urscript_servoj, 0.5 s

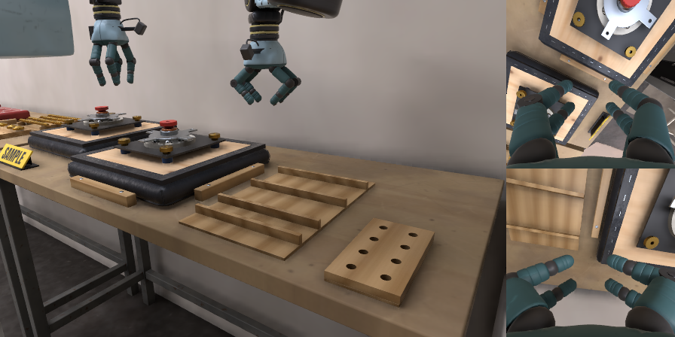R joints 66 52 -69 106 76 -95 -49, 464 -216 149, 0 0 -100, -18 98 0, 38, tips 19 -27 112, 19 27 111, -19 27 111, -19 -27 111. L joints 109 52 -106 132 -82 81 -76, 349 148 210, 0 -1 -100, -89 -46 0, 49, tips 19 33 131, 19 -33 131, -19 -32 131, -19 32 131. Torso joints 727. Base. Camera -182 -669 255, 76 58 -30, 60 -80 -3
servoj([1.1521, 0.9038, -1.2046, 1.8546, 1.3309, -1.6622, -0.8595]) # right
rq_move(168) # right
set_thumb([0.019, -0.027, 0.112]) # right
set_index([0.019, 0.027, 0.111]) # right
set_middle([-0.019, 0.027, 0.111]) # right
set_ring([-0.019, -0.027, 0.111]) # right
servoj([1.9091, 0.9160, -1.8556, 2.3007, -1.4272, 1.4185, -1.3215]) # left
rq_move(143) # left
set_thumb([0.019, 0.033, 0.131]) # left
set_index([0.019, -0.033, 0.131]) # left
set_middle([-0.019, -0.032, 0.131]) # left
set_ring([-0.019, 0.032, 0.131]) # left
set_torso([0.727])
set_base([0.000, 0.000, 0.0000])

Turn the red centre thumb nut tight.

halt
